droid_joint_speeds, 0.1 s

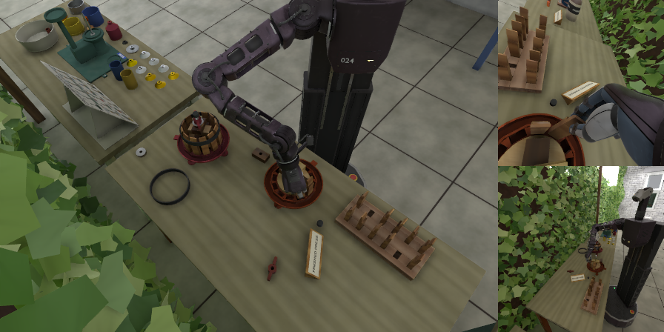R joints 56 61 -88 119 46 -51 55, 398 -151 168, -24 10 -96, 93 31 -20, 4, tips 13 31 105, 21 46 106, 6 47 105, -8 36 47, -18 35 43. Torso joints 808. Base. Camera 916 -205 1082, -54 -10 -83, -9 99 -7

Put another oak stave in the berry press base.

[0.00, -0.02, 0.00, -0.09, 0.03, 0.05, -0.06, 1.00, 0.000, 0.000, 0.000, 0.000, 0.000, 0.000, 0.000, 0.000, 0.000, 0.000, 0.000, 0.000, 0.000, 0.000, 0.000, 0.000, 0.000, 0.000, 0.00]
